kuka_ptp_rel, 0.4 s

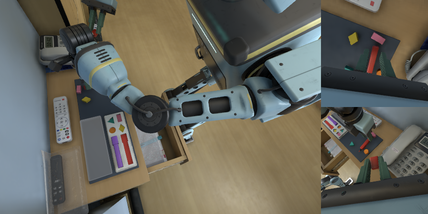R joints 75 72 -38 128 -93 56 -6, 484 -235 277, 43 58 -69, 81 -59 1, 20. L joints 102 -7 -70 65 -126 98 72, 563 -82 162, 14 2 -99, 13 -99 -1, 28. Torso joints 324. Base. Camera 478 340 721, -26 -39 -88, -94 32 14

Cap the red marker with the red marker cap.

R: GRIP(0.0)
L: PTP_REL {A1 -1.03, A2 -0.04, A3 -0.86, A4 -0.98, A5 -0.61, A6 -1.62, A7 -0.39}
